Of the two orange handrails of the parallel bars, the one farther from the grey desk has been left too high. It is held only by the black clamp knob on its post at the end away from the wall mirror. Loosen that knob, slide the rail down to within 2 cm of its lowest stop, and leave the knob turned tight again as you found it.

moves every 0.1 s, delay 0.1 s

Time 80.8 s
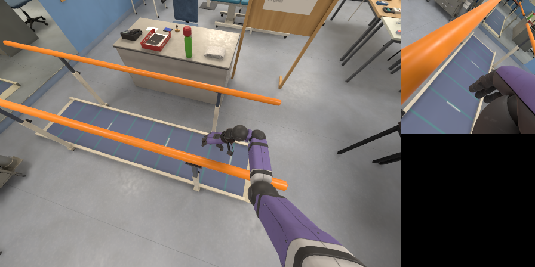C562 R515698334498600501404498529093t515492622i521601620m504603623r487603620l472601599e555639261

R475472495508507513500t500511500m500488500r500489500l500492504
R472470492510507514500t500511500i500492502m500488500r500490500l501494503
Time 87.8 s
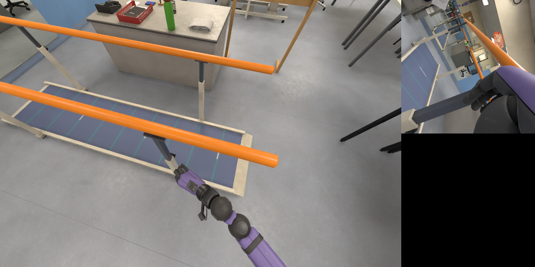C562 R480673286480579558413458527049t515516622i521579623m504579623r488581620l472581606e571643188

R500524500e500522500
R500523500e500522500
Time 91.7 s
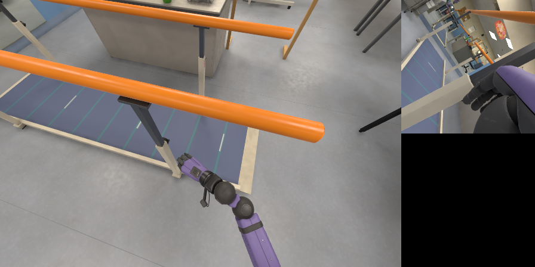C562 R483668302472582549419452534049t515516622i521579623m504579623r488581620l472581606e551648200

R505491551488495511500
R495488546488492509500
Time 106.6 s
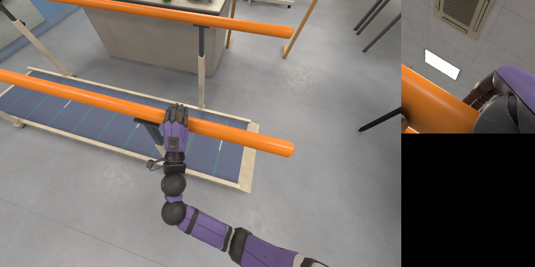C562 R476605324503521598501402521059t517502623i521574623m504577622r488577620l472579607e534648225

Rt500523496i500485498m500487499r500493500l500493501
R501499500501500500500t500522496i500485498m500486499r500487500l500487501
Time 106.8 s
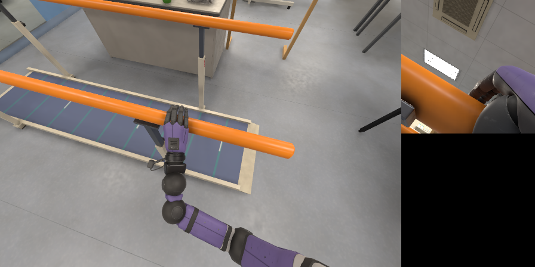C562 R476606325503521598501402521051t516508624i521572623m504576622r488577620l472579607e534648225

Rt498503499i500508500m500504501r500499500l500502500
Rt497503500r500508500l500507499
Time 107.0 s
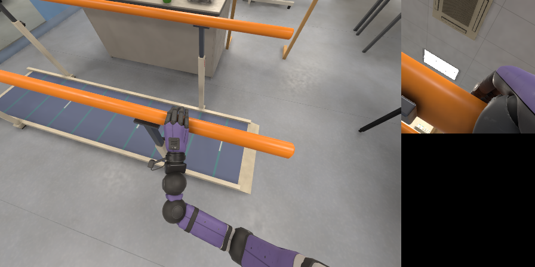C562 R476607325503520598501402520034t517515622i521563622m504566621r487568620l472570608e534648225

Rt497504500i500517501r500510500
Rt497503499i500509500m500507500r500509500l500507499
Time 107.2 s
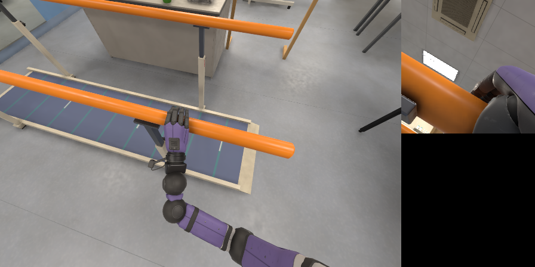C562 R476606325503520598501402519048t517513623i521576623m504576623r487575620l472578607e534648225

R500499497t496499499i500508500m500508500r500509500l500508498
R500500493
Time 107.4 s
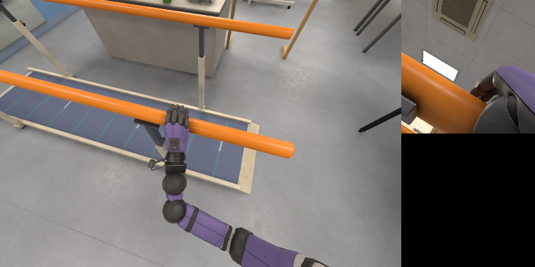C562 R476606325503519598501402519052t517513622i521581623m504580623r487579620l472581607e534648224

R500499487499500500500t496498499
R499498482
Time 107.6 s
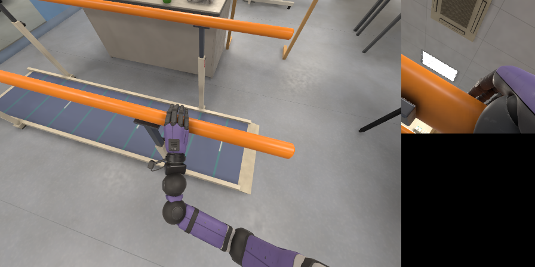C562 R476606323503519598502402519059t514511622i521585623m504584623r487585620l472586605e535649223

R498497473
R497498466t500502499
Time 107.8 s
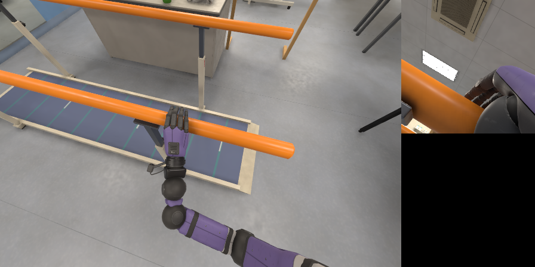C562 R476606319503520598501402520062t513508622i521585623m504585623r487585620l472587605e536649222

R496505461499499500500t501503499
R496516464499497500500t502501500
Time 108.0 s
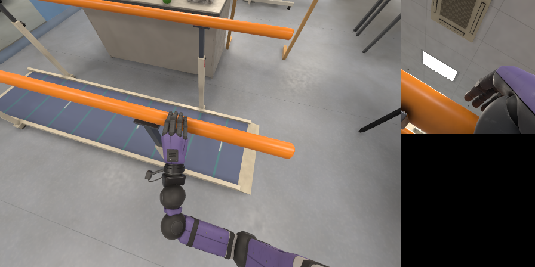C562 R475606311503520598502402520060t513510621i521585623m504585623r487585620l472587605e538649220

R497531473499494500500
R499542483498490499500
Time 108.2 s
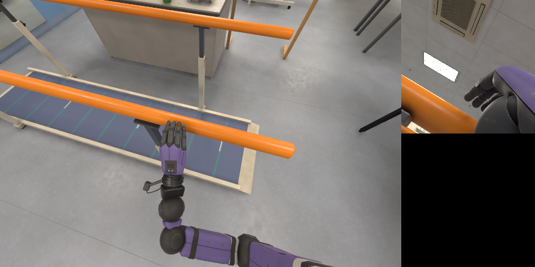C562 R474610303500520598501402520060t514510621i521585623m504585623r487585620l472587605e542650219

R500542495497486499500
R500537503496483499500
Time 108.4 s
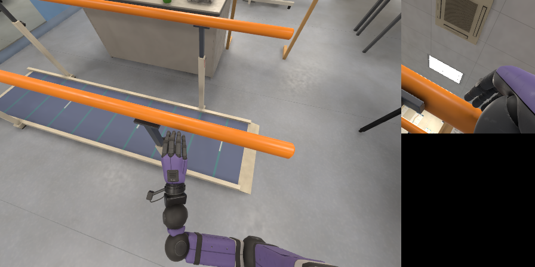C562 R474619300492522597499402522060t514510621i521585623m504585623r487585620l472587605e550650218

R498531508496481499500
R498526509496480499500
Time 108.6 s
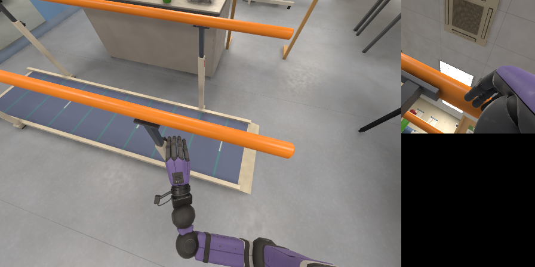C562 R473627302480525595495403524060t514510621i521585623m504585623r487585620l472587605e558649216

R498522509495480499500
R498520510495481498500
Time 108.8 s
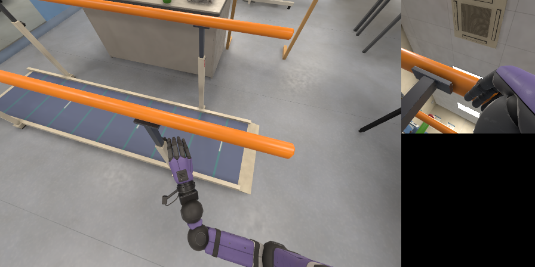C562 R472632304467527590491404526060t515510621i521585623m504585623r487585620l472587605e564648212

R497519510496481498500
R497519510497481498500
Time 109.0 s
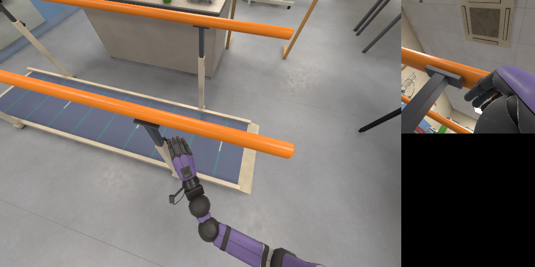C562 R471636306456531584486405528060t515510621i521585623m504585623r487585620l472587605e566647206

R498519511496481497500
R498518512496482497500
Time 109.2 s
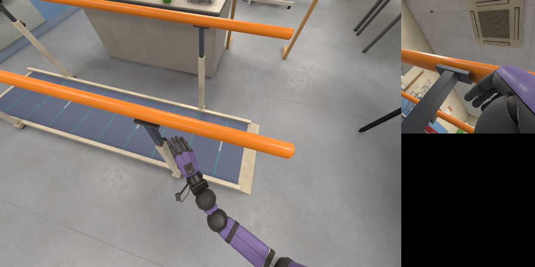C562 R470641307446534577481406528060t515510621i521585623m504585623r487585620l472587605e563647202

R499515514497482496500
R500514517497482494500
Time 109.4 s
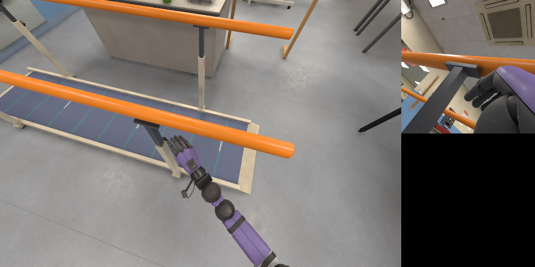C562 R470645309437537568475407528060t515510621i521585623m504585623r487585620l472587605e557648201

R502513519497482492500
R502512521497482491500
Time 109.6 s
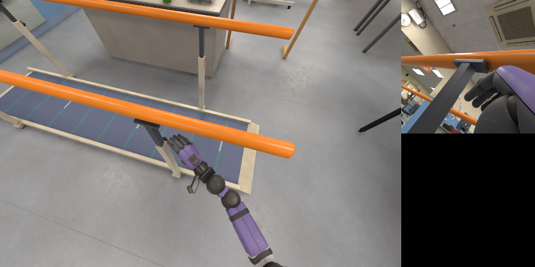C562 R470648313431542559467409526060t515510621i521585623m504585623r487585620l472587605e551649207

R503512522497482491500
R503514523497483490500
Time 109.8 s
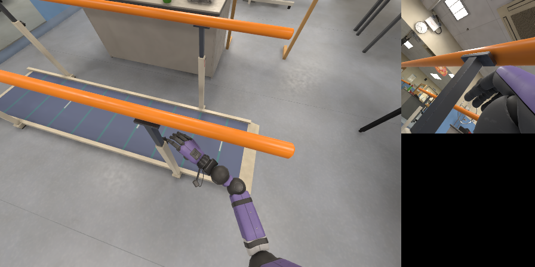C562 R470651316427547549458412523060t515510621i521585623m504585623r487585620l472587605e548650217

R502519525496483492500
R500526525495483495500
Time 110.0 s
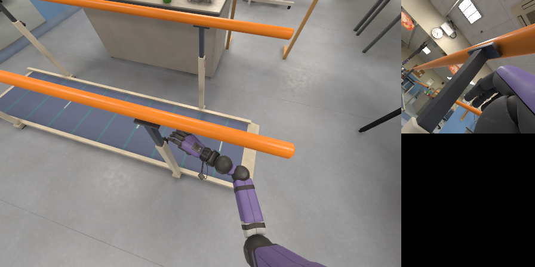C562 R471654321425553540450416519060t515510621i521585623m504585623r487585620l472587605e547649229

R498528522495486500500
R497528516497491504500
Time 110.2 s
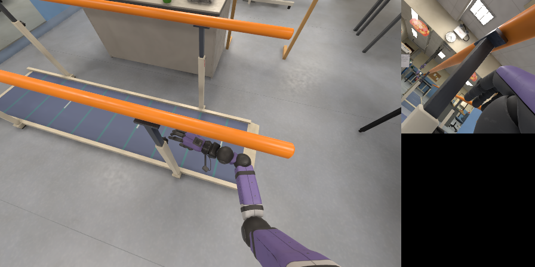C562 R471660325422556529446417516060t515510621i521585623m504585623r487585620l472587605e548646243

R495528511498494506500
R490526508498496505500
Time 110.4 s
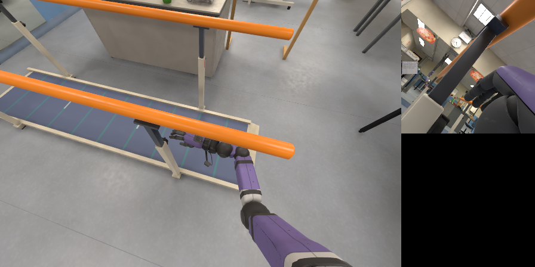C562 R470666328419553523449415515060t515510621i521585623m504585623r487585620l472587605e548643252

R486522509499498503500
R484517506
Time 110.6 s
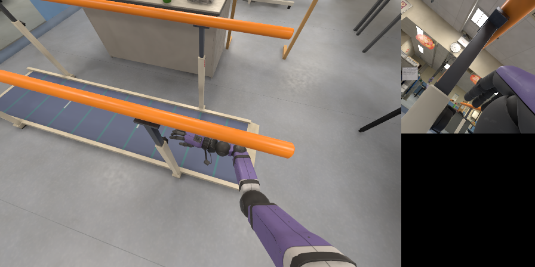C562 R467670330416550520452414514060t515510621i521585623m504585623r487585620l472587605e546640259

R485512503
R488507502499500498500
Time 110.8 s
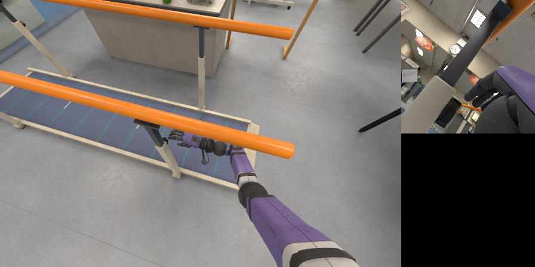C562 R464673331416550520452413514060t515510621i521585623m504585623r487585620l472587605e545638263

R491503502499500497500
R493498501499500495500
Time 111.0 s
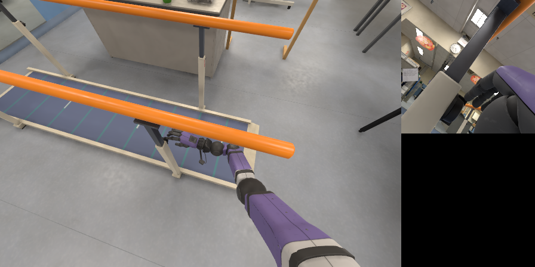C562 R462674331416551520451414514060t515510621i521585623m504585623r487585620l472587605e544638264

R494494501498500493500
R492491502497500491500
